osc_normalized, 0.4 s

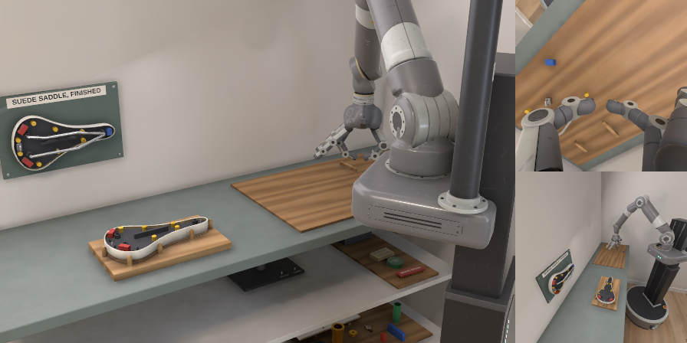R 343 -459 99, 1 1 -100, 96 28 1, 16, tips 0 -21 158, 30 125 157, 0 18 160, -30 125 157. Base. Camera -241 1350 803, 42 -83 -37, -89 -46 -1

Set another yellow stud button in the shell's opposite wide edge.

[-0.128, -0.186, -0.197, -0.003, 0.007, 0.003, 0.79, 0.000, 0.000, 0.000, 0.000, 0.000, 0.000, 0.000, 0.000, 0.000, 0.000, 0.000, 0.000, 0.000, 0.000, 0.000]
